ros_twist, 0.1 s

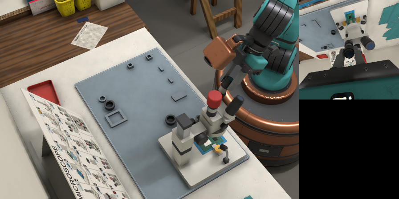R 601 236 278, 51 -1 -86, 2 100 0, 29. Camera 1164 743 1183, -30 -51 -80, -85 53 -2

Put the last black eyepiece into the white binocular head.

twist: {linear: {x: 0.013, y: -0.003, z: -0.022}, angular: {x: 0.00, y: 0.00, z: 0.00}}
gripper: {position: 0.000}
